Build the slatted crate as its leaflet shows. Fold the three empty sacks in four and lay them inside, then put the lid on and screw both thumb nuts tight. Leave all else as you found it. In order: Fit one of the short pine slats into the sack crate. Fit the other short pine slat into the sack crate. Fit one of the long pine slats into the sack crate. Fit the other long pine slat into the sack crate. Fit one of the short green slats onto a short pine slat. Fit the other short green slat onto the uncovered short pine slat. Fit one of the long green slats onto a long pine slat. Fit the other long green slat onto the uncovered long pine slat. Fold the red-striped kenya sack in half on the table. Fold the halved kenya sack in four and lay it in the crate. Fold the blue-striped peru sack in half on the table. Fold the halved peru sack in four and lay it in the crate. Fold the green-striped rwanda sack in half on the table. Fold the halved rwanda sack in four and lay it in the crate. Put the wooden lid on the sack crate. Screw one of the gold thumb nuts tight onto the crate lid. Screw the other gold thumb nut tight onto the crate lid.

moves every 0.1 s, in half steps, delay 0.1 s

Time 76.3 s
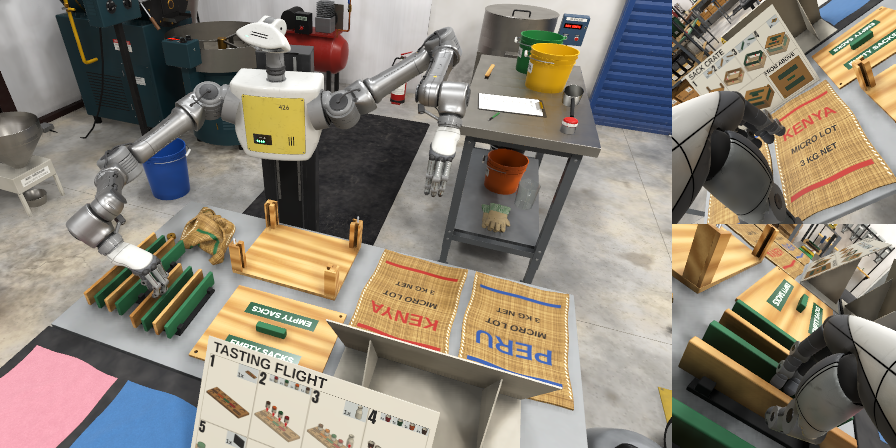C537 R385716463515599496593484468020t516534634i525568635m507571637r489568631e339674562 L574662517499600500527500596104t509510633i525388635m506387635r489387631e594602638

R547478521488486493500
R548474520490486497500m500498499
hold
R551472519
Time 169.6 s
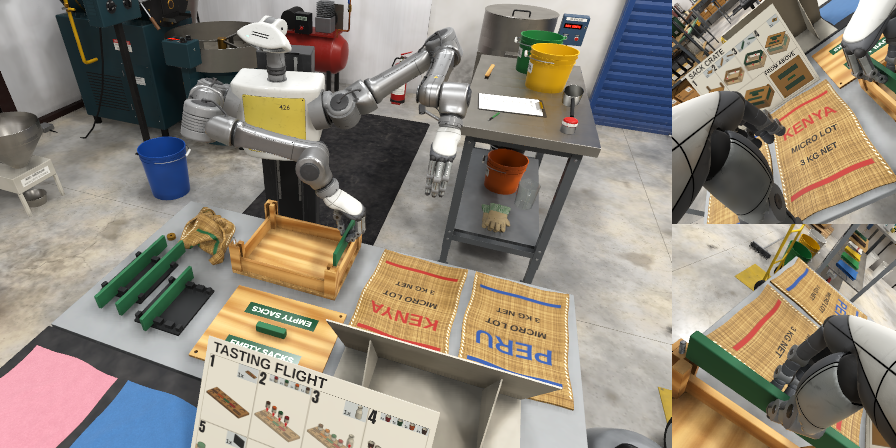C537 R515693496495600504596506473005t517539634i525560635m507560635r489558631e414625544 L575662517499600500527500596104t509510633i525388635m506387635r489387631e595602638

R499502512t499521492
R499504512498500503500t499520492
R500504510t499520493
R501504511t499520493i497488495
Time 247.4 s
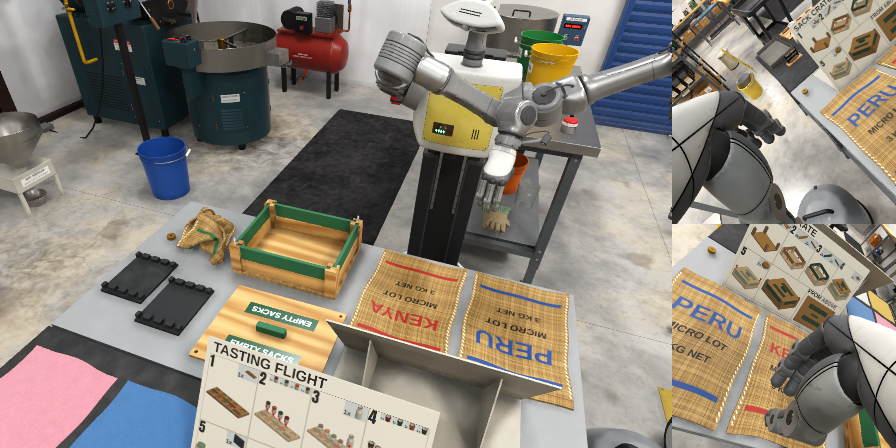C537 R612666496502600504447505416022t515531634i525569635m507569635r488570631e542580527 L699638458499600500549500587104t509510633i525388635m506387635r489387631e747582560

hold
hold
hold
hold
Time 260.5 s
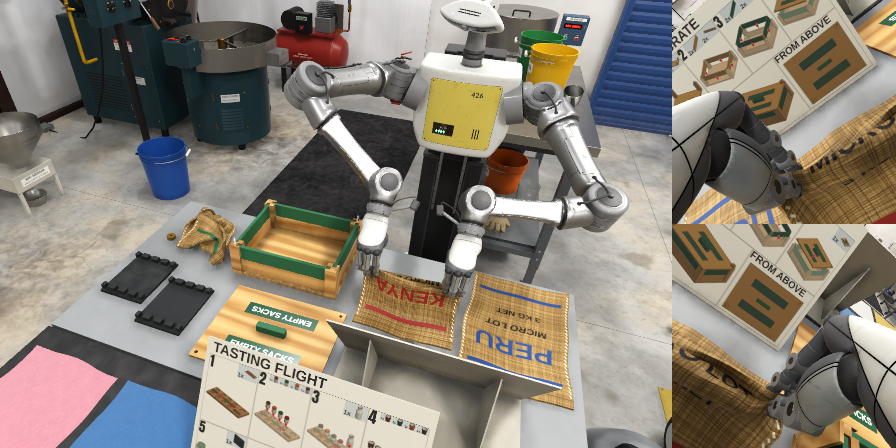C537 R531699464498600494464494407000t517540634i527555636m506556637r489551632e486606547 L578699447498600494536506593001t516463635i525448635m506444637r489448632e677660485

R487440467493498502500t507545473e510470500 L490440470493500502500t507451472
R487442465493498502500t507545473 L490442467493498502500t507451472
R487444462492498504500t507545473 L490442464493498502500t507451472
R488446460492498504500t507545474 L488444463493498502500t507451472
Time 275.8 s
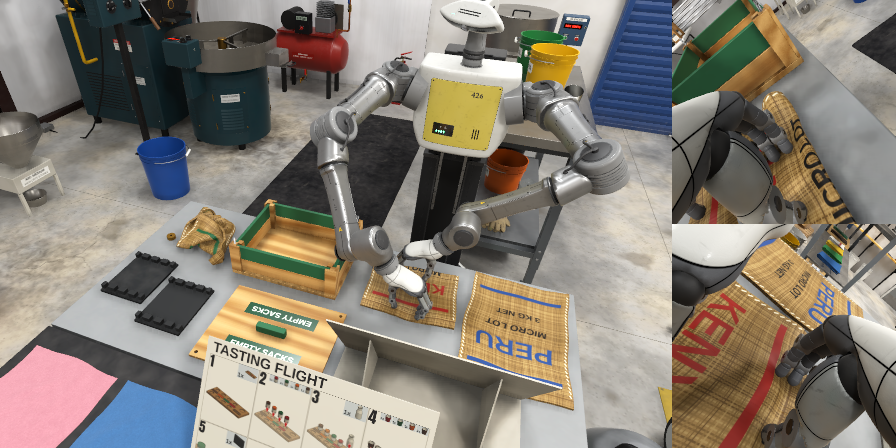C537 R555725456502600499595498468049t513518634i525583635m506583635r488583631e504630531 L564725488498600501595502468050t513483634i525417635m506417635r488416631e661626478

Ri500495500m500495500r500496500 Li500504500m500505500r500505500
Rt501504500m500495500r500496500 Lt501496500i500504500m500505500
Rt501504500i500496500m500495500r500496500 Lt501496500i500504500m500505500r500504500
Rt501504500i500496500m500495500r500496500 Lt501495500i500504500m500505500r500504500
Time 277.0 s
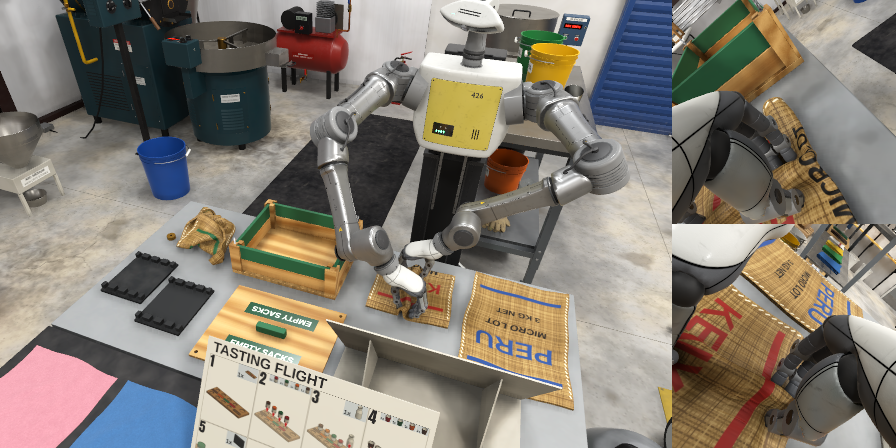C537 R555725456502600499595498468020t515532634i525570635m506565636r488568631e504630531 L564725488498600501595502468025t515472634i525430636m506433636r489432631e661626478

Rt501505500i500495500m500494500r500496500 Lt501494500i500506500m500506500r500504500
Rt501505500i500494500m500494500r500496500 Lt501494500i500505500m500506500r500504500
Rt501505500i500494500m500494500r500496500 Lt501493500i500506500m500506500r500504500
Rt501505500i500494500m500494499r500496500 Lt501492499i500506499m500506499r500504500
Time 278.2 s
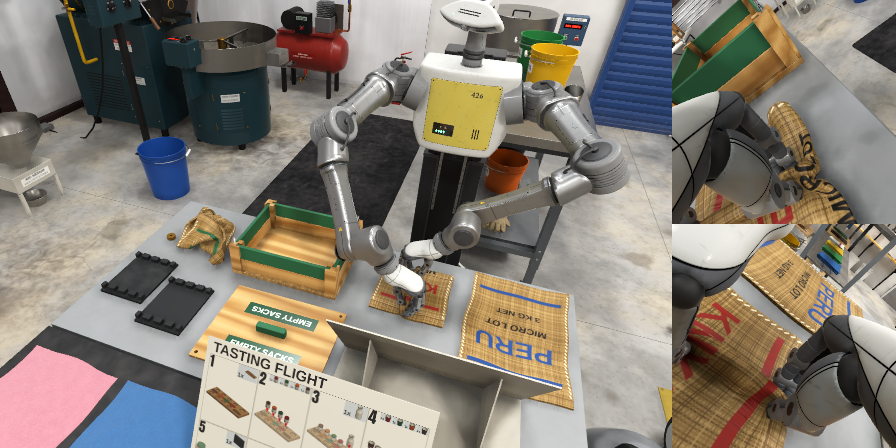C537 R555725456502600499595498468002t517539635i525558636m509556637r489552631e504630531 L564725488498600501595502468007t516466635i524445636m507442636r489446632e661626478

Rt507548472i494474486 L504504505500500500500t507454475
Rt507548472i494473486m496482490 Lt507454475i494527486m496516493
Rt507548472 Lt507453474i494528485m495517492
Rt507548473 Lt507453474i493528485
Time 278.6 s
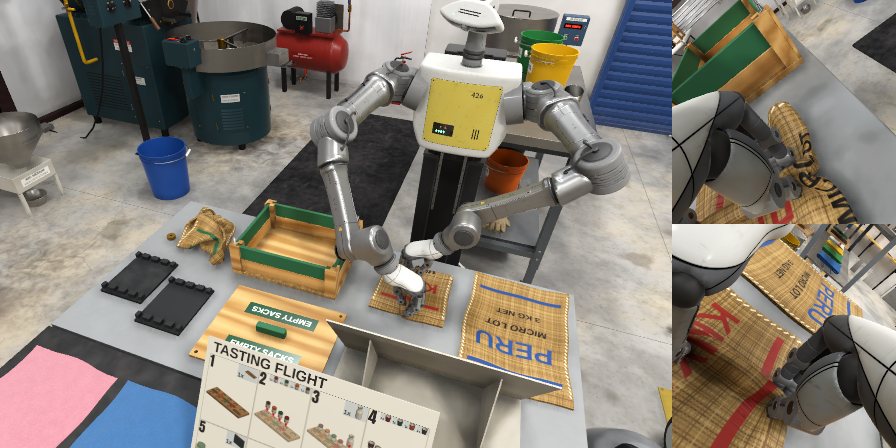C537 R555725456502600499595498468001t517540635i525558636m507557637r489551631e504630531 L564725488498600500595502468005t516464634i525445636m510442636r488446632e661626478

Rt507547473 Lt507452474i493528485m496517491
Rt507546473 Lt507452474
Rt507546473 Lt507452474m497518491
Rt507546473 Lt507452474
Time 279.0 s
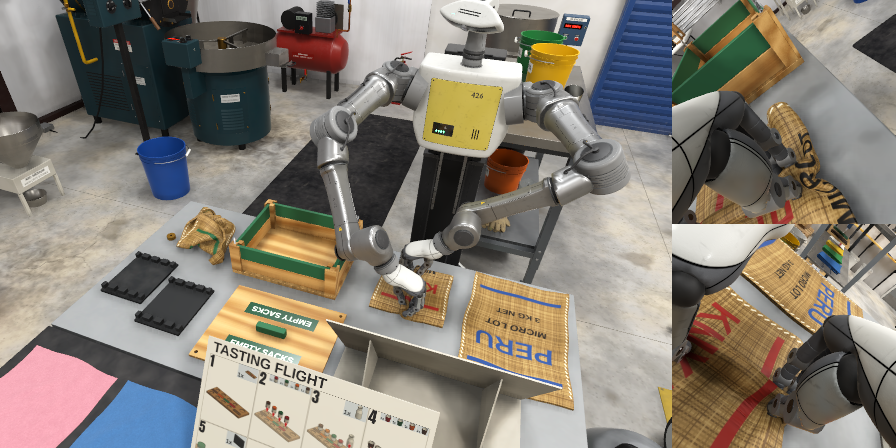C537 R555725456502600499595498468000t517542634i525558636m504557637r489551631e504630531 L564725488498600500595502468004t516464634i525445636m504443636r488447632e662626478

Rt507546473 Lt507452474
Rt507546473 Lt507452474i492528485
Rt507546473 Lt507452474
R500498503t507546473 L504500505t507452474
R500492503t507546473 L504494505t507452474m499518491
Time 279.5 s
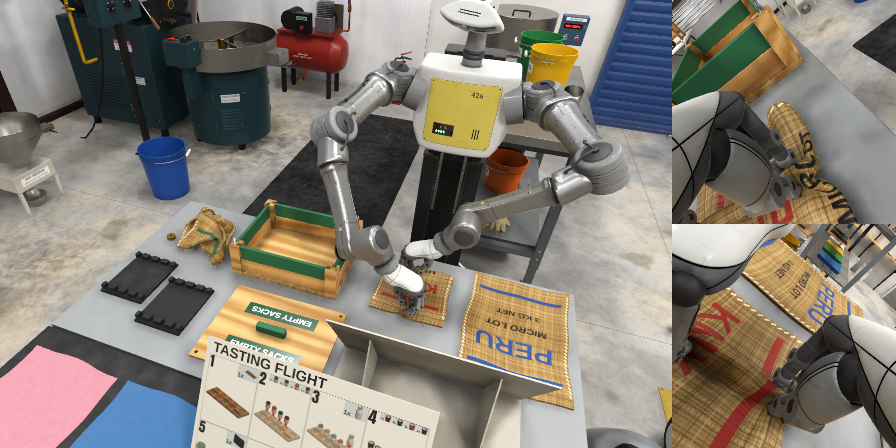C537 R555725456502600499595498468000t517542634i525558636m504557637r489551631e504630531 L564725488498600500595502468004t516464634i526446636m507443636r488447632e662626478

R499482502t507546473 L504484505t507452474
R499470502t507546473 L502472504t507451474
R500462503t507546473 L501464506t507451473m500518490
R502460504t507546473 L501460506t507451473e492464501
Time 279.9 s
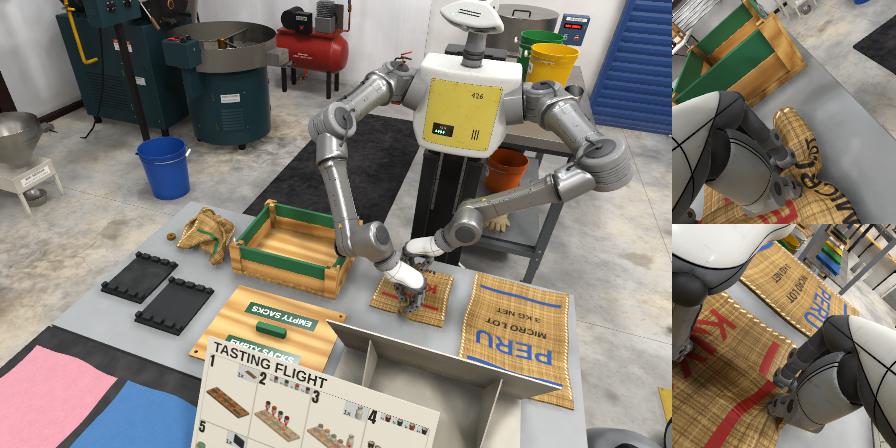C537 R555721456501600499595498468000t517542634i525558636m504557637r489551631e503627531 L564721488498600500595502468004t516464634i526445636m505443637r488447632e662623478

R500456503t507546473 L502458507t507451473i491529484
R499452504t507546473 L502452507t507451473m499519490
R501444506t507546473 L503446510t507451473
R502436507t507546473 L501436511t507451473
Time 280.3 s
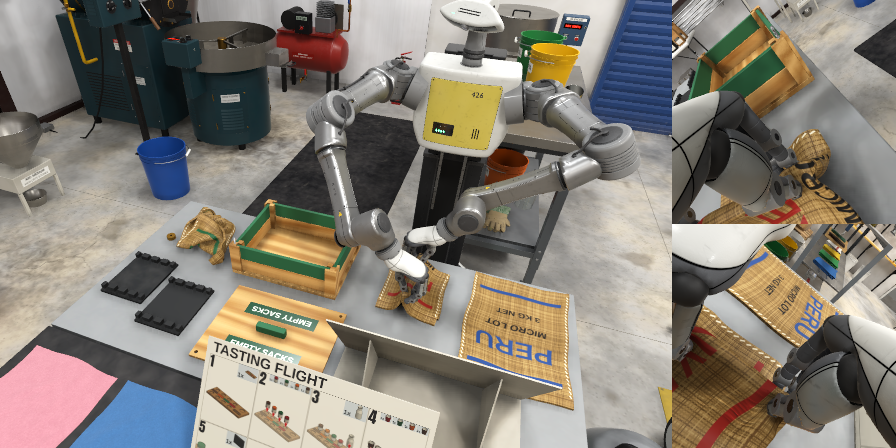C537 R555712457501600499595498468000t517542634i525558636m504557637r489551631e502620532 L565712489498600500595502468004t516464635i526445636m506443637r488447632e663616478

R501432508t507546473 L500434513t507451473
R500430510t507546473 L500432513t507451473e504454508
R499430512t507546473 L499432514t507451473e505452509
R497428513t507546473 L498430516t507451473e505458509
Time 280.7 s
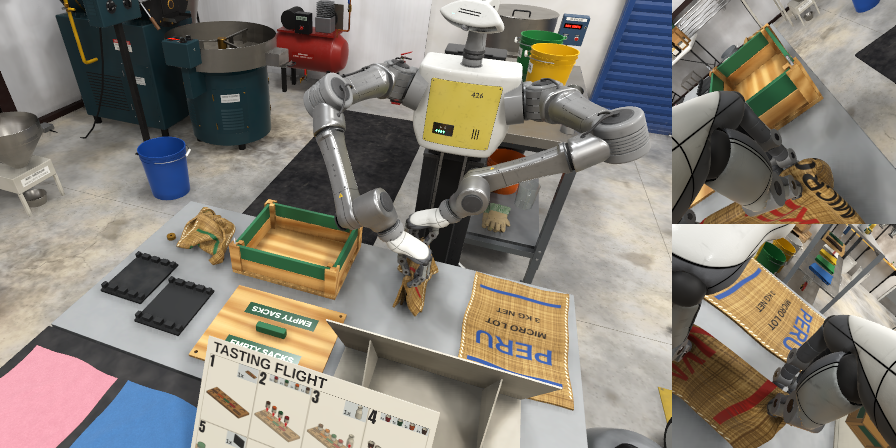C537 R555698458501600499595498468000t517542634i525558636m504557637r489551631e500609534 L565698490498600500595502468004t516464635i526445636m506443637r488447632e665606479

R494426518t507546473 L494428521t507451473e503460510
R488424521t507546473m501481490 L491424521t507451473e500460510
R486422525t507546473 L488422526t507451473e499460512
R486420525t507546473 L486422527t507451473e496462512
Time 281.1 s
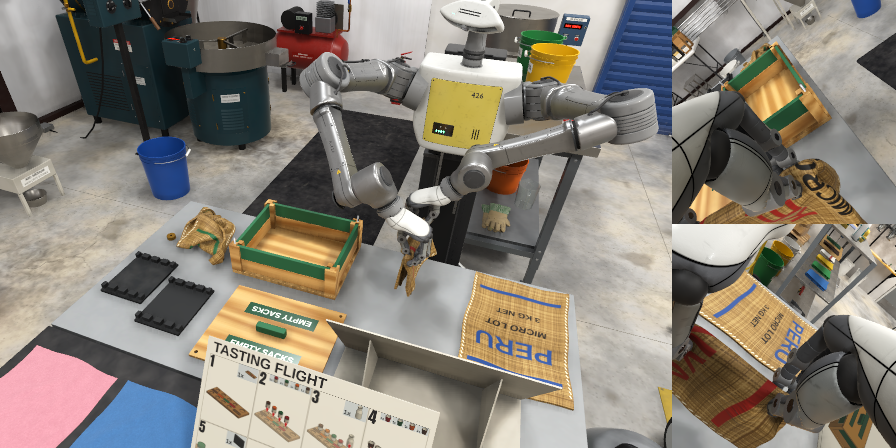C537 R554682462501600499595498468000t517542634i525558636m505557637r489551631e497598539 L563682494498600500595502468004t516464635i526445636m506443637r488447632e667596482

R486422525t507546472i494472485 L486426527t507451473e496466512
R488428521t507546472 L489432524t507451473e497470510
R492446517t507546472 L492448519t507451473e497480508
R494464511t507546472 L496466512t507451473e496490505
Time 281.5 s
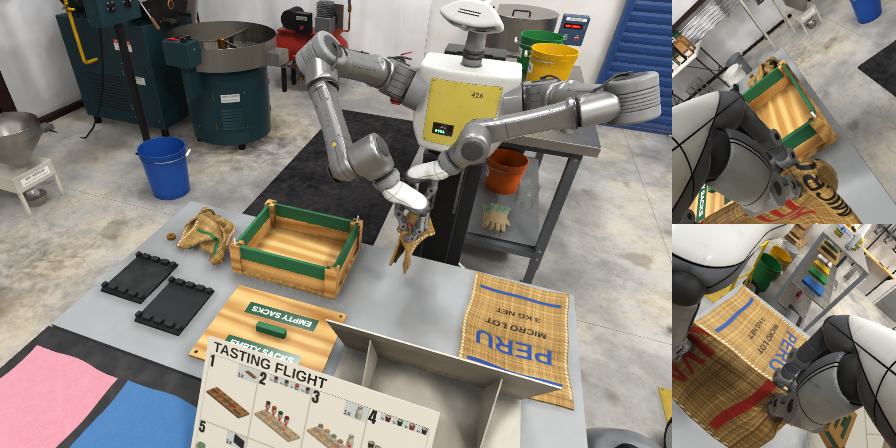C537 R551667466502600499595498468000t517542634i525558636m505557637r489551631e495587546 L560667498498600500595502468004t516464635i526445636m506443637r488447632e667587485

R496482505t507546472 L498484506t507451473
Rt507546472 L500494503t507451473
Rt507546472 Lt507451473
Rt507546472 Lt507451473
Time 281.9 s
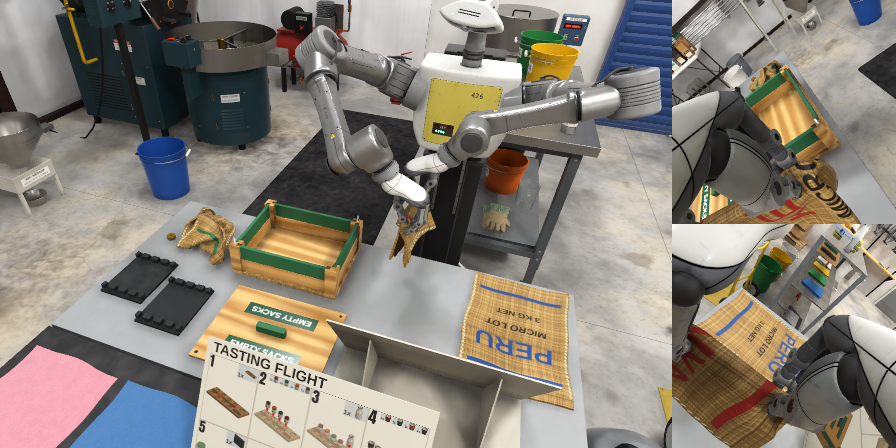C537 R550664467502600499595498468000t517542634i525558636m505557637r489551631e494584548 L559664499498600501595502468004t516464635i526445636m506443637r488447632e666585486

Rt507546472 Lt507451473
Rt507546472 Lt507451473
Rt507546472 Lt507451473
Rt507546472 Lt507451473
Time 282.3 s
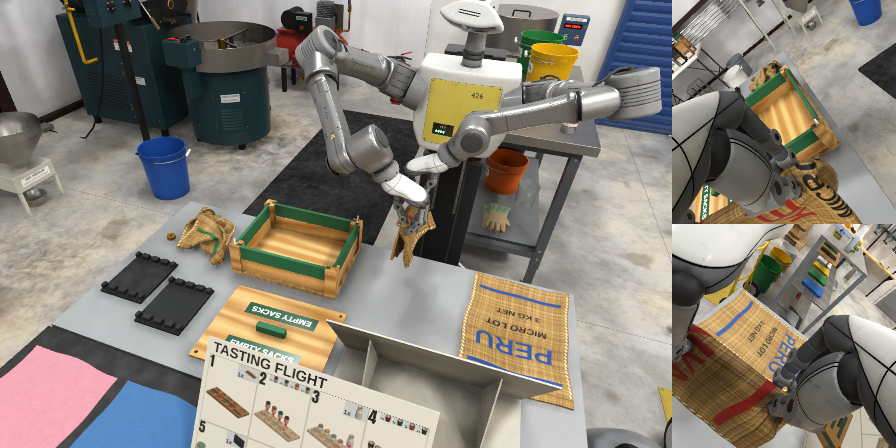C537 R550664467502600499595498468000t517542634i525558636m505557637r489551631e495584548 L559664499498600501595502468004t516464635i526445636m506443637r488447632e667585486

Rt507546472 Lt507451473
Rt507546472 Lt507451473
Rt507546472 Lt507451473
Rt507546472 Lt507451473
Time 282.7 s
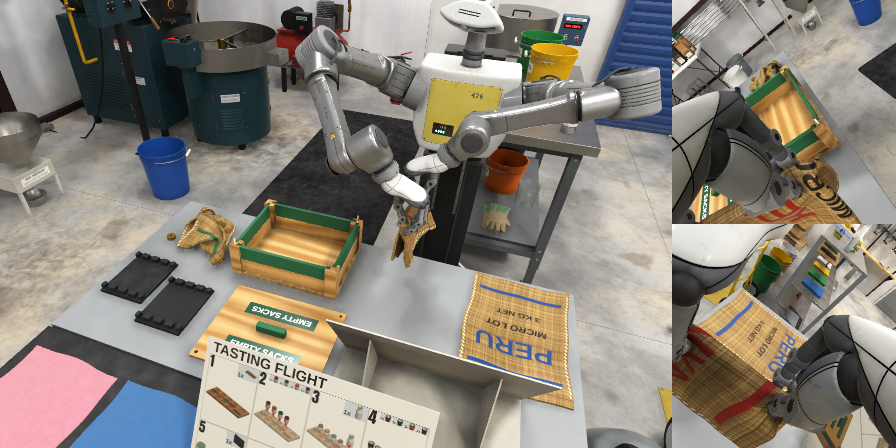C537 R550664467502600499595498468000t517542634i525558636m505557637r489551631e495584548 L559664499498600501595502468004t516464635i526445636m506443637r488447632e667585486

Rt507546472 Lt507451473
Rt507546472 Lt507451473
Rt507546472 Lt507451473
Rt507546472 Lt507451473
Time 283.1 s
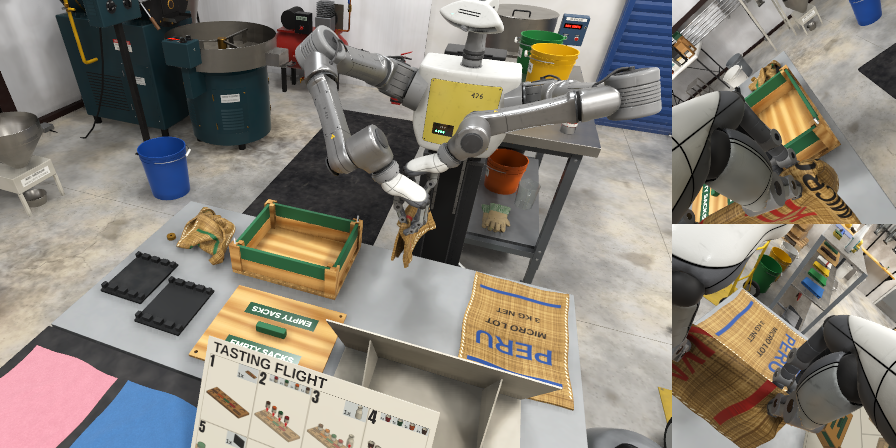C537 R550664467502600499595498468000t517542634i525558636m505557637r489551631e495584548 L559664499498600501595502468004t516464635i526445636m506443637r488447632e667585486

Rt507546472 Lt507451473
Rt507546472 Lt507451473
Rt507546472 Lt507451473
Rt507546472 Lt507451473
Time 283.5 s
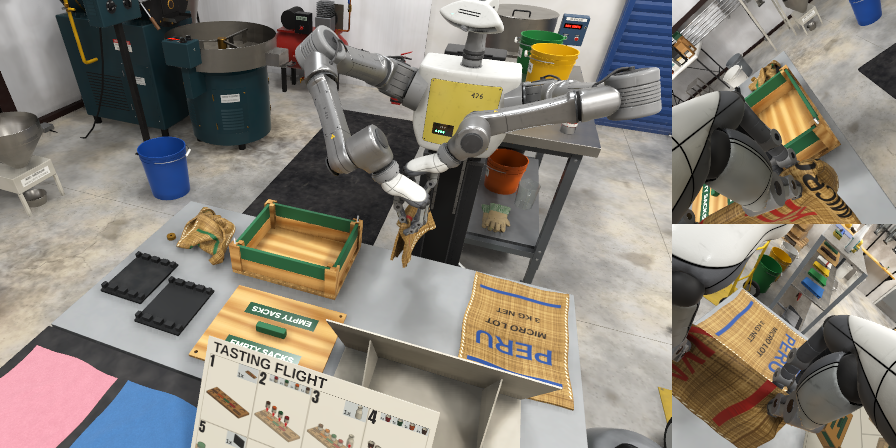C537 R550664467502600499595498468000t517542634i525558636m505557637r489551631e495584548 L559664499498600501595502468004t516464635i526445636m506443637r488447632e667585486

Rt507546472 Lt507451473
Rt507546472 Lt507451473
Rt507546472 Lt507451473
Rt507546472 Lt507451473
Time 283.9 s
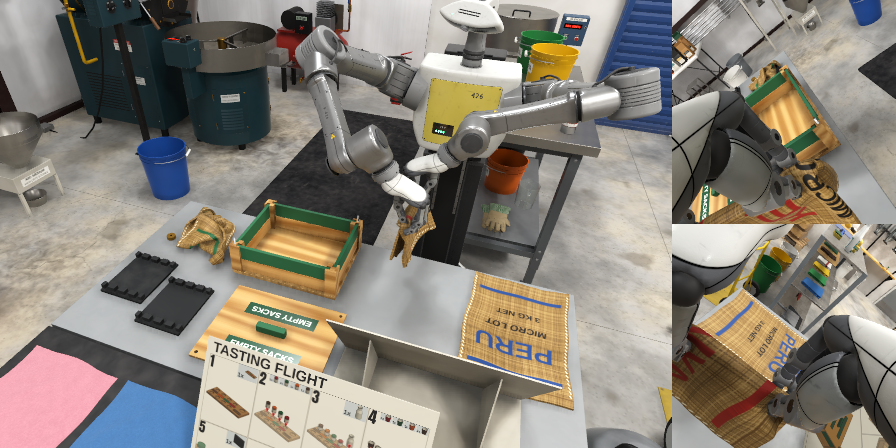C537 R550664467502600499595498468000t517542634i525558636m505557637r489551631e495584548 L559664499498600501595502468004t516464635i526445636m506443637r488447632e667585486

Rt507546472 Lt507451473
Rt507546472 Lt507451473
Rt507546472 Lt507451473
Rt507546472 Lt507451473
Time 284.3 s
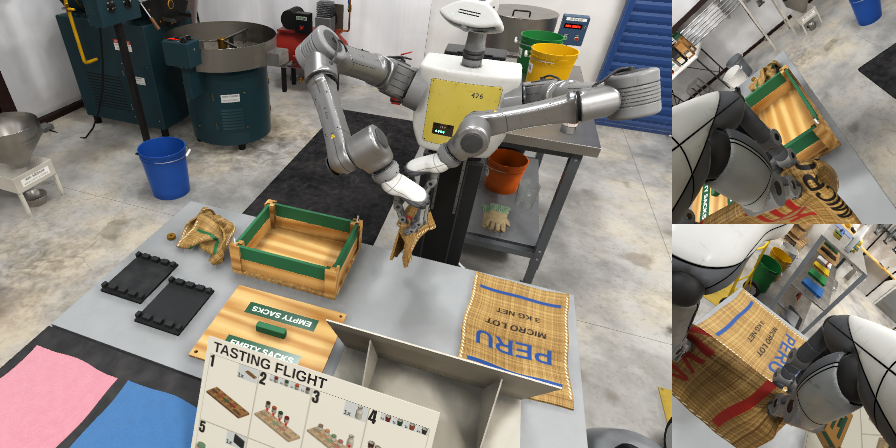C537 R550664467502600499595498468000t517542634i525558636m505557637r489551631e495584548 L559664499498600501595502468004t516464635i526445636m506443637r488447632e667585486

Rt507546472 Lt507451473
Rt507546472 Lt507451473
Rt507546472 Lt507451473
Rt507546472 Lt507451473
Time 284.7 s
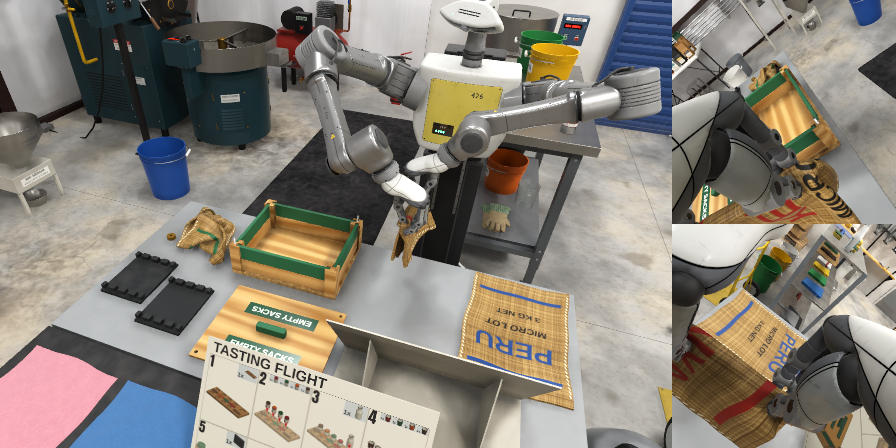C537 R550664467502600499595498468000t517542634i525558636m505557637r489551631e495584548 L559664499498600501595502468004t516464635i526445636m506443637r488447632e667585486

Rt507546472 Lt507451473
Rt507546472 Lt507451473
Rt507546472 Lt507451473 B500498500
Rt507546472 Lt507451473 B500490500
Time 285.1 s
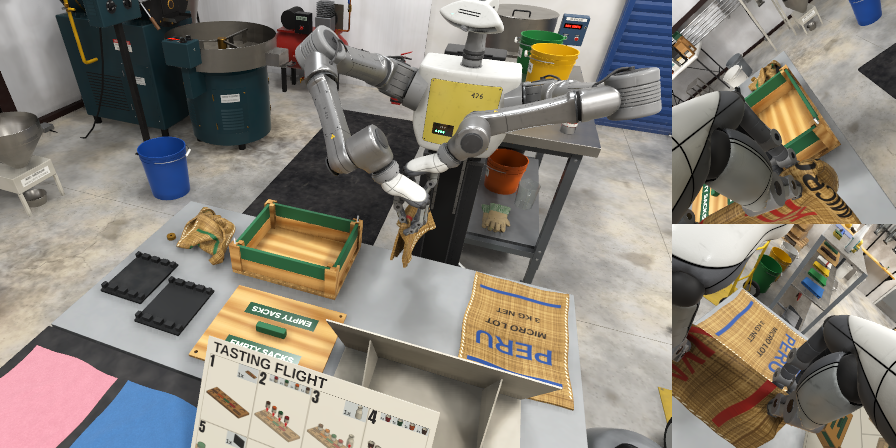C537 R550664467502600499595498468000t517542634i525558636m505557637r489551631e495584548 L559664499498600501595502468004t516464635i526445636m506443637r488447632e667585486

Rt507546472 Lt507451473 B501475500
Rt507546472 Lt507451473 B501459500
Rt507546472 Lt507451473 B501449500
Rt507546472 Lt507451473 B501446500
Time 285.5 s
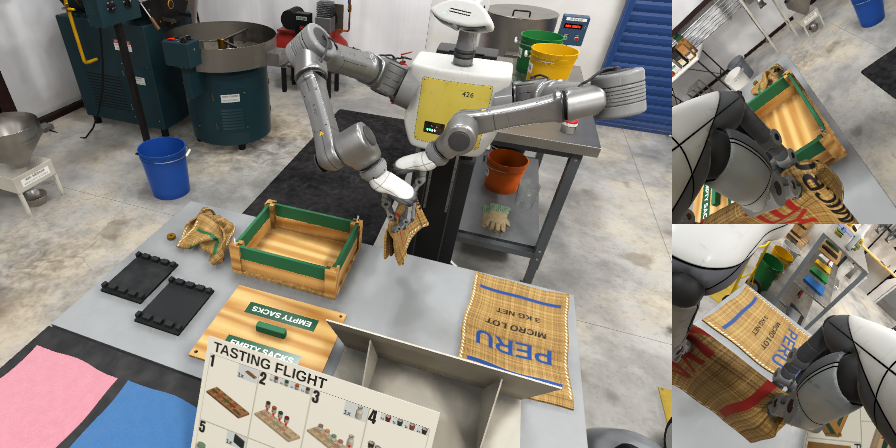C537 R543664470501600500595499468000t517542634i525558636m505557637r489551631e486584551 L552664502497600501595503468004t516464635i526445636m506443637r488447632e657585489

Rt507546472 Lt507451473 B501450500
Rt507546472 Lt507451473 B501461500
Rt507546472 Lt507451473 B500477500
Rt507546472 Lt507451473
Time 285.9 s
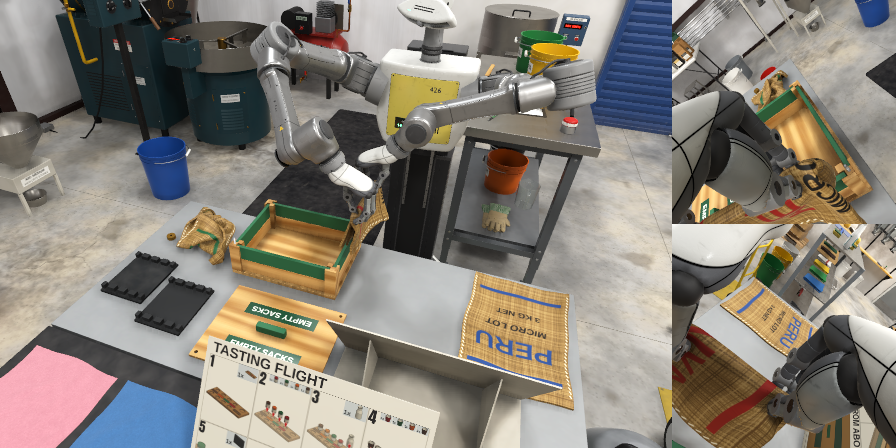C537 R519664478502600499595498468000t517542634i525558636m505557637r489551631e466584557 L528664510499600500595501468004t516464635i526445636m506443637r488447632e638585495

Rt507546472 Lt507451473
Rt507546472 Lt507451473
R498498503t507546472 Lt507451473
Rt507546472 Lt507451473
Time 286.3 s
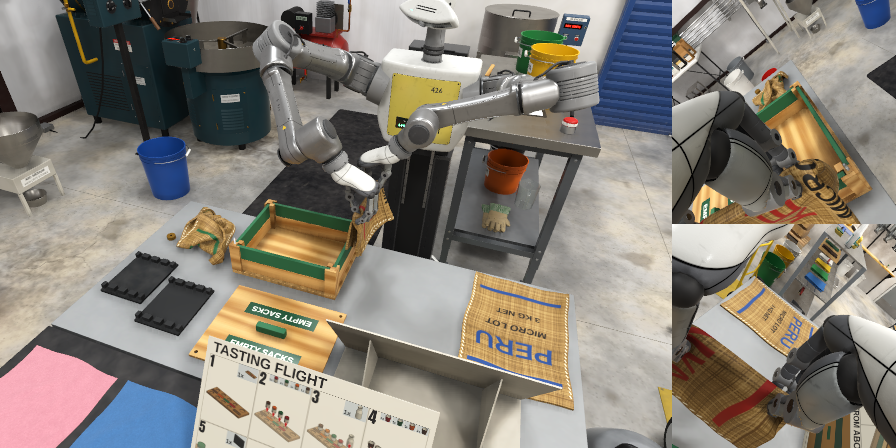C537 R521664477501600499595499468000t517542634i525558636m505557637r489551631e465584558 L530664509498600501595502468004t516464635i526445636m506443637r488447632e637585496

Rt507546472 Lt507451473
Rt507546472 Lt507451473
Rt507546472 Lt507451473
Rt507546472 Lt507451473
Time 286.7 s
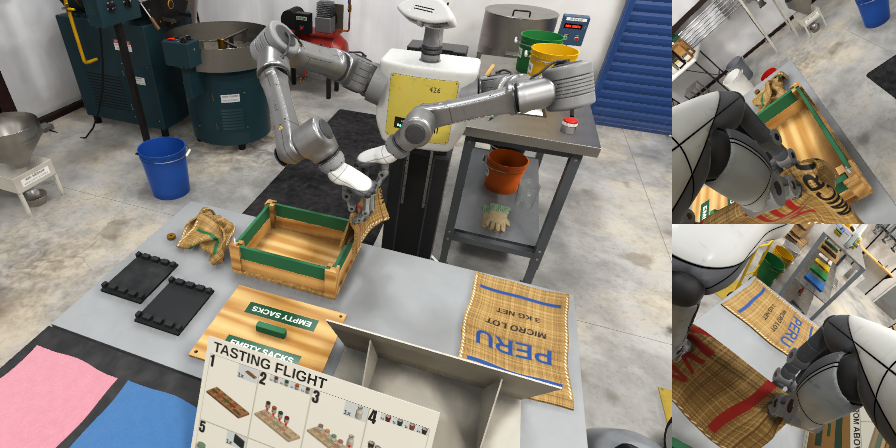C537 R520664478502600499595498468000t517542634i525558636m505557637r489551631e464584558 L529664510498600501595502468004t516464635i526445636m506443637r488447632e636585496

Rt507546472 Lt507451473
R500498503t507546472 Lt507451473
Rt507546472 Lt507451473
Rt507546472 Lt507451473
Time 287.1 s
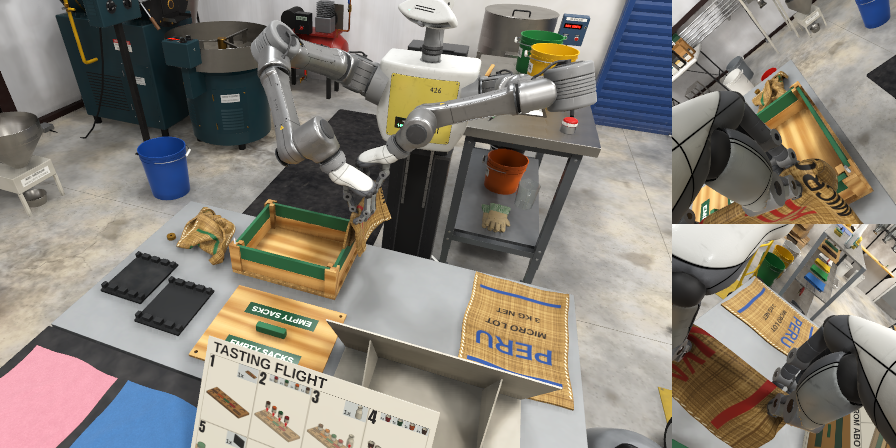C537 R520664478502600499595498468000t517542634i525558636m505557637r489551631e464584558 L529664509498600501595502468004t516464635i526445636m506443637r488447632e636585496

Rt507546472 Lt507451473
Rt507546472 Lt507451473
Rt507546472 Lt507451473
Rt507546472 Lt507451473
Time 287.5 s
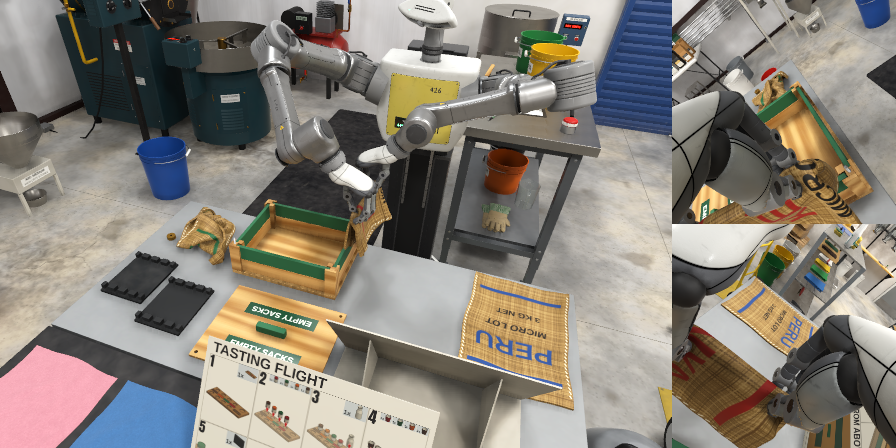C537 R520664478502600499595498468000t517542634i525558636m505557637r489551631e464584558 L529664509498600501595502468004t516464635i526445636m506443637r488447632e636585496

Rt507546472 Lt507451473
Rt507546472 Lt507451473
Rt507546472 Lt507451473
Rt507546472 Lt507451473
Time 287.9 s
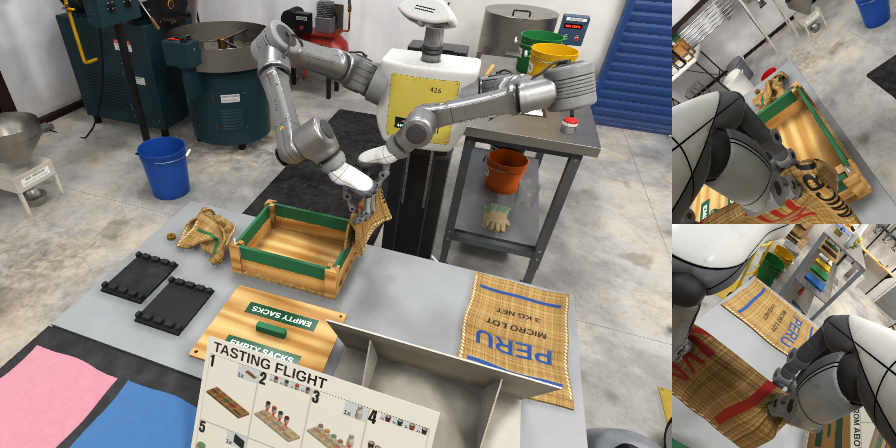C537 R520664478502600499595498468000t517542634i525558636m505557637r489551631e464584558 L529664509498600501595502468004t516464635i526445636m506443637r488447632e636585496

Rt507546472 Lt507451473
Rt507546472 Lt507451473
Rt507546472 Lt507451473
Rt507546472 Lt507451473
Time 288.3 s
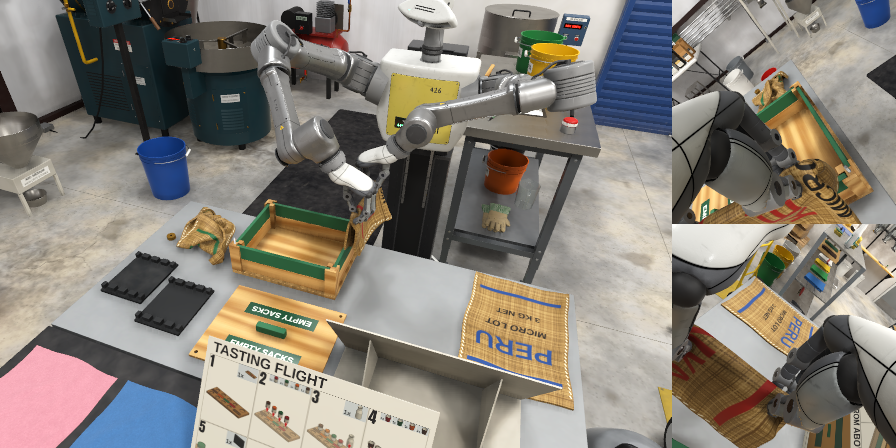C537 R520664478502600499595498468000t517542634i525558636m505557637r489551631e464584558 L529664509498600501595502468004t516464635i526445636m506443637r488447632e636585496

Rt507546472 Lt507451473
Rt507546472 Lt507451473
Rt507546472 Lt507451473
Rt507546472 Lt507451473
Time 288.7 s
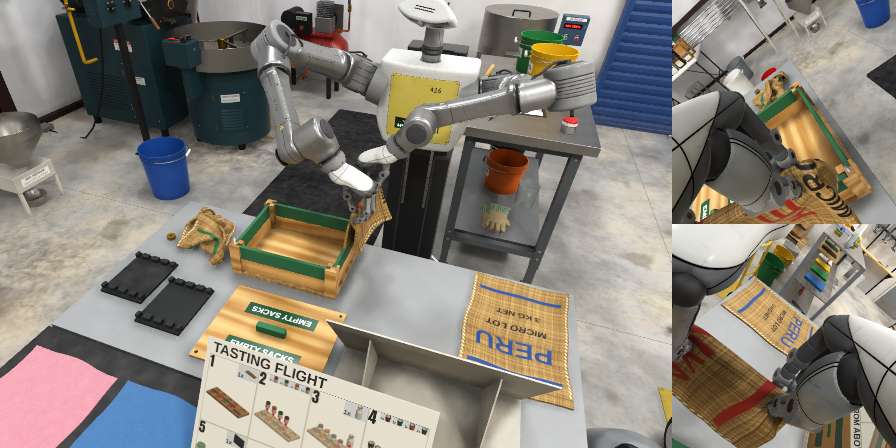C537 R520664478502600499595498468000t517542634i525558636m505557637r489551631e464584558 L529664509498600501595502468004t516464635i526445636m506443637r488447632e636585496

Rt507546472 Lt507451473
Rt507546472 Lt507451473
Rt507546472 Lt507451473
Rt507546472 Lt507451473
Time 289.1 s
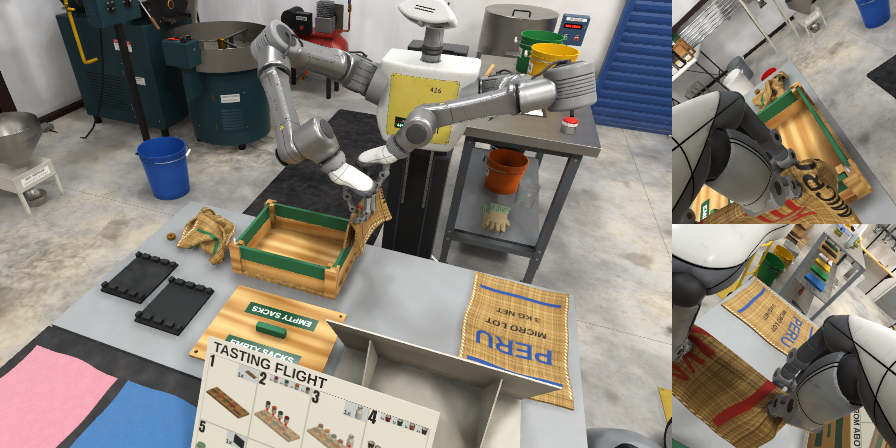C537 R520664478502600499595498468000t517542634i525558636m505557637r489551631e464584558 L529664509498600501595502468004t516464635i526445636m506443637r488447632e636585496

R502500501t507546472 Lt507451473
R502506501t507546472 L502506501t507451473
R503514500t507546472 L502516501t507451473
R503528500t507546472 L503530500t507451473
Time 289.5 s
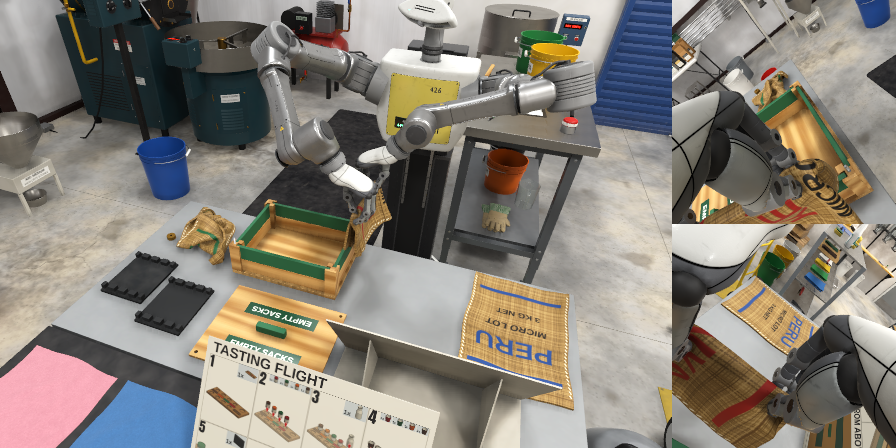C537 R520665478502600499595498468000t517542634i525558636m505557637r489551631e464585558 L529665509498600501595502468004t516464635i526445636m506443637r488447632e636585496

R504540498t507546472 L504540498t507451473
R504548498t507546472 L505548496t507451473
R503548500t507546472 L504550498t507451473e487526490
R495542504t507546472 L496542502t507451473
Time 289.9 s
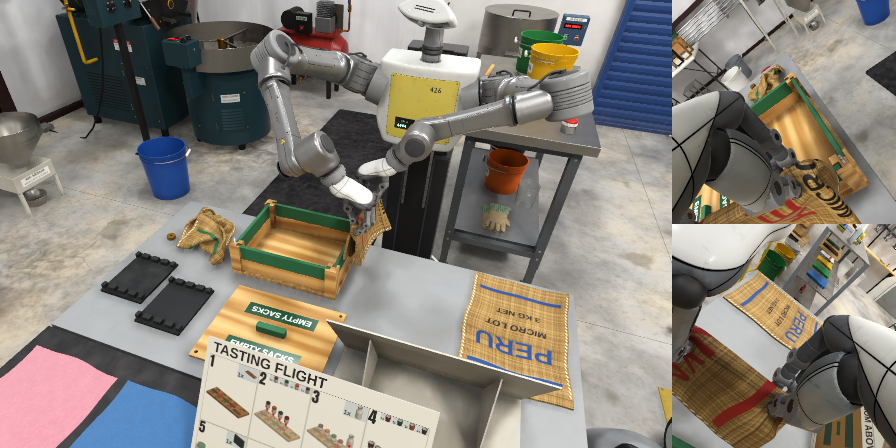C537 R521674477502600500595498468000t517542634i525558636m505557637r489551631e464589555 L530674508498600501595502468004t516464635i526445636m506443637r488447632e635590494

R484532508t507546472 L482532507t507451473
R469522514t507546472 L469522514t507451473
R458514518t507546472 L457516520t507451473
R451508520t507546472 L453510522t507451473
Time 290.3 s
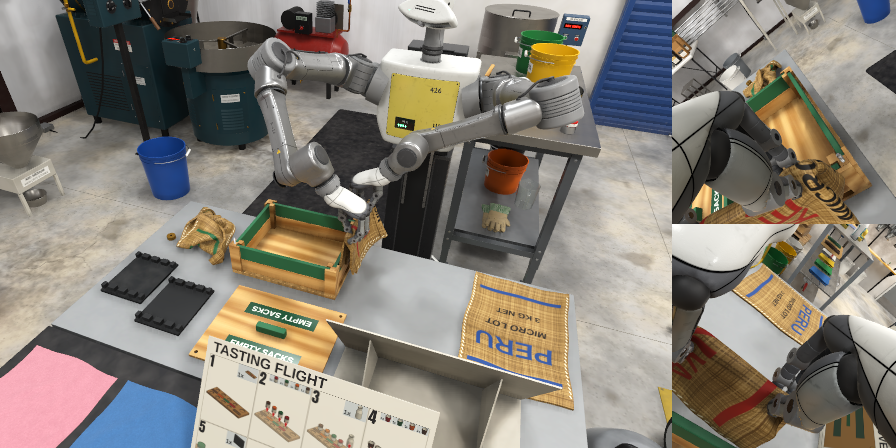C537 R516681478502600499595498468000t517542634i525558636m505557637r489551631e461594556 L525681510498600501595502468004t516464635i526445636m506443637r489447632e630593493

R451508520t507546472 L453508522t507451473e445508503
R451510520t507546472 L454510520498500499500t507451473
R454512520t507546472 L453512522t507451473
R456516521500500497500t507546472 L454516523498500499500t507451473
